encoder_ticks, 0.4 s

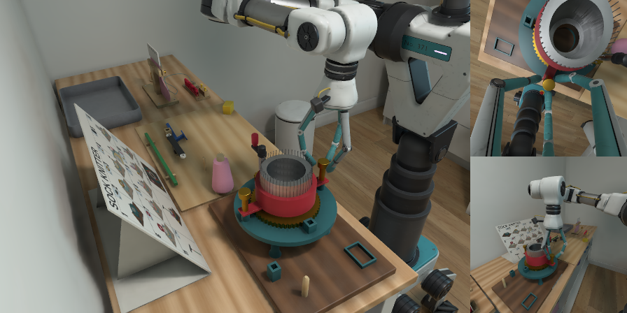R joints 113 27 -90 120 -79 90 13, 375 -2 159, 7 -1 -100, -19 -98 -1, 32, tips 0 -22 200, 19 11 199, -19 11 199. Torso joints 253. Base. Camera 863 452 648, -41 -70 -58, -85 53 -5
3329,2361,1019,3416,1149,3067,2202,32,0,-22,200,19,11,199,-19,11,199,253,0,0,2048

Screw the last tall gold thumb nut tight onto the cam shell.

3328,2362,1018,3416,1148,3067,2202,17,0,-16,200,10,6,199,-9,6,199,253,0,0,2048
